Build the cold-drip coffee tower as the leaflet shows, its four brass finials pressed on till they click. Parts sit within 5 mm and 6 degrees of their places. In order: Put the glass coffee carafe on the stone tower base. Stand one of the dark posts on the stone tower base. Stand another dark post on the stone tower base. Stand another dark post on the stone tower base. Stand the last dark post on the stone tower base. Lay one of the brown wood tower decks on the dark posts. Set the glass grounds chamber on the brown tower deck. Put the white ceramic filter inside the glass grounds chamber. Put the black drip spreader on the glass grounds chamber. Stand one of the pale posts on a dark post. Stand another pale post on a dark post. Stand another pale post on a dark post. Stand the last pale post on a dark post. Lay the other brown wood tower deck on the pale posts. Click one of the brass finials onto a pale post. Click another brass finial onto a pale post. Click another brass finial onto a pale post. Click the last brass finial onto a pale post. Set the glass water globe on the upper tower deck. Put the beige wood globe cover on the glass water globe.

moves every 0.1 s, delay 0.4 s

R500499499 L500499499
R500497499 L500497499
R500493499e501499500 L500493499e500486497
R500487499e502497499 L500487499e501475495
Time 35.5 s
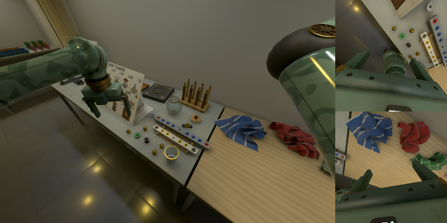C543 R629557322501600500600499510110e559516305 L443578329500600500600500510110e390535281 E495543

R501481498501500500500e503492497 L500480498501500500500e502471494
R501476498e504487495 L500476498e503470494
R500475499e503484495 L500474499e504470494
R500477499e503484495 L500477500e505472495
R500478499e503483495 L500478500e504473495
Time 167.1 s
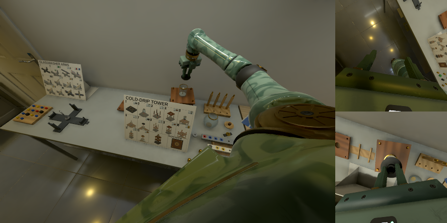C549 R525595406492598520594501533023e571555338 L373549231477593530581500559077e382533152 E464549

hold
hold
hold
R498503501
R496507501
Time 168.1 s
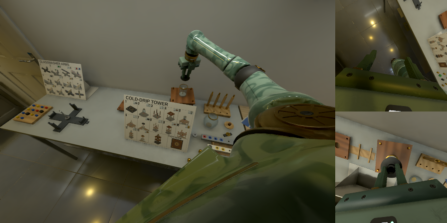C549 R524597407493598520594500533023e571556338 L373549231478593530581500559077e383533152 E464549

hold
hold
hold
R500507499499500501500
R500514498
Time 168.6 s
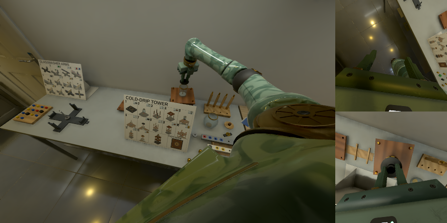C549 R524604407493598520594500533023e570559338 L373549231478593530581500559077e383533152 E464549

R500516499
R500514500
R500512499
R500509499
hold
R500501500
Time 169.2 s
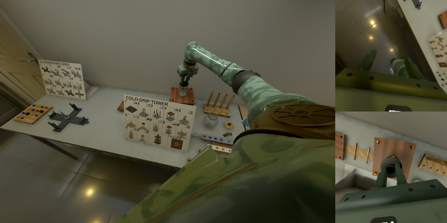C549 R524609407493598519594501533023e570561337 L373549231478593530581500559077e383533152 E464549

hold
hold
R500500499500500501519
hold
hold
hold
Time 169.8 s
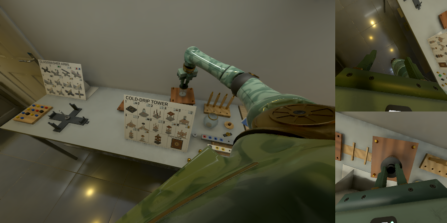C549 R524613407493598519594501533023e570562337 L373549231477593530581500559077e383533152 E464549

R500498500
R500489500
R502480500
R509478501501502500500
R518482502502505500495
R531494504504509500500
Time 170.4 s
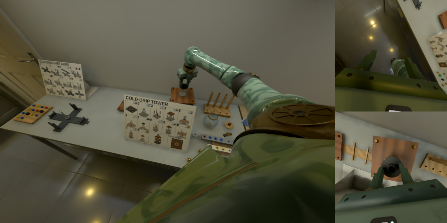C549 R524613406492598519594501533042e570562337 L373549231478593530581500559077e383533152 E464549

R544504505506512500500
R551508506508513500500
R554510505508514500500
R555510505508515500500
R555510506508515501500
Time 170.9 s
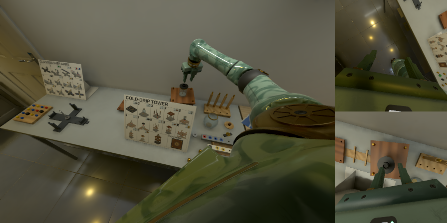C549 R532605408493597523597500526037e576558335 L373549231478593530581500559077e383533152 E464549

R554510506508514501500
R552511505507514500500
R541517504506511500500
R528523503504507500500
R515524501502504500500
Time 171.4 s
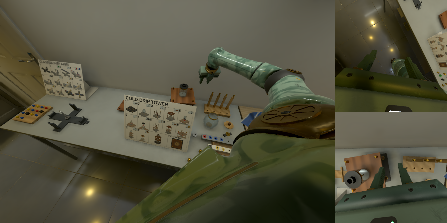C549 R561610411501593538600499499037e594553326 L373549231478593530581500559077e383533152 E464549

R505521500
R501512499
hold
hold
hold
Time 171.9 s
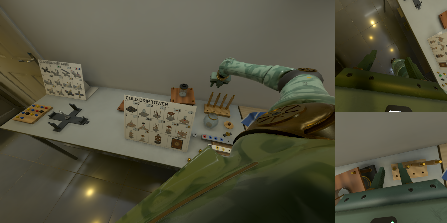C549 R580620413508589545598501481037e599551323 L373549231478593530581500559077e383533152 E464549

R500508501
R501518501
R501525500
R501527500
R500526499
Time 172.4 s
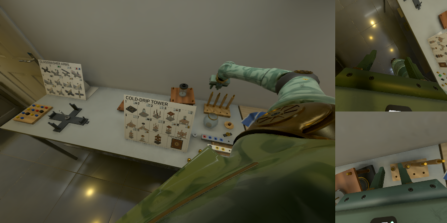C549 R580623413508589546598501481037e598552323 L373549231477593530581500559077e383533152 E464549

R500523499
R500518500
R500512500
R500505500
hold
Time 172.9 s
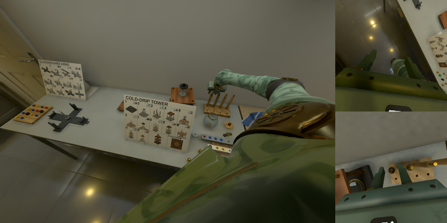C549 R581636413508589545598501481037e594560324 L373549231478593530581500559077e383533152 E464549

hold
R500500499500500500463
hold
hold
R500499500
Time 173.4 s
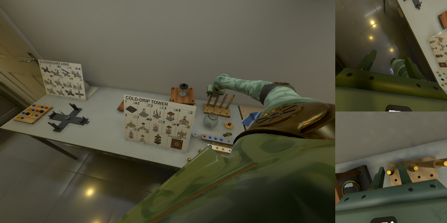C549 R581642413508589546598501481037e592563324 L373549231477593530581500559077e383533152 E464549

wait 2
R500490500
R499480500
R496469501
R490461503
R481459506
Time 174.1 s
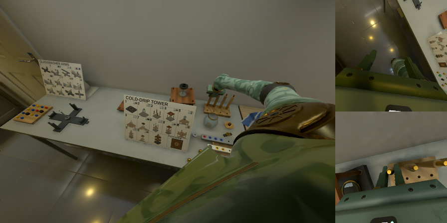C549 R580641413508589545598500481017e592563324 L373549231477593530581500559077e383533152 E464549

R472461509
R467463510500501500500
R467463511
R468464511501500499500
R467464511
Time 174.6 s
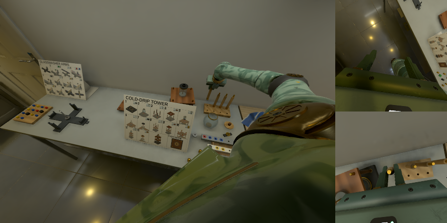C549 R574623415508589546598500481017e595556324 L373549231477593530581500559077e383533152 E464549

R467463511
R468464510
R472470509e476494514
R476478507
R483492505
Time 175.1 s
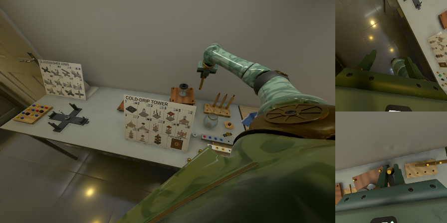C549 R556603421509588546598500481017e586557331 L373549231477593530581500559077e383533152 E464549

R489506504
R495514502
R498516500
R500509500
hold
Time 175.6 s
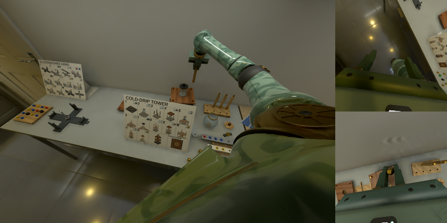C549 R543592425509588546598500481017e574555337 L373549231477593530581500559077e383533152 E464549

R500500499
hold
R501501499
R501506497500501501500
R501512496500501502500
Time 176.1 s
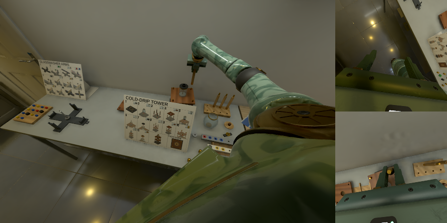C549 R542597425509588546598500481017e572557337 L373549231477593530581500559077e383533152 E464549

R501515497
R501515498
R500512499
R500510499
R499509500
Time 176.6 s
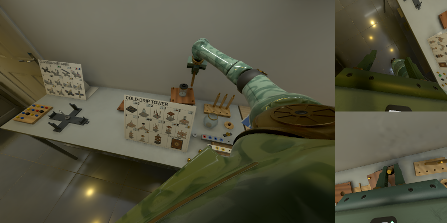C549 R543601424508588546598501480017e574559336 L373549231478593530581500559077e383533152 E464549

R500509500
R500506500
hold
hold
hold
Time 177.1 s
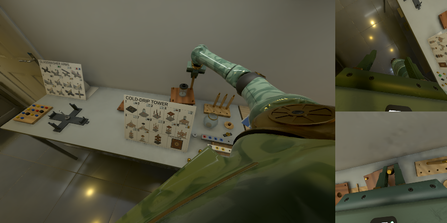C549 R542608424508588546598501480017e574561336 L373549231477593530581500559077e383533152 E464549

R501501500500500500517
hold
hold
hold
R500494499
R500486499
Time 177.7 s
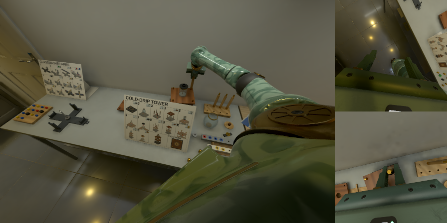C549 R542609424508588546598501480028e574561336 L373549231478593530581500559077e383533152 E464549

R500475500
R500465500
R502464499
R507471498
R516484496500500500503
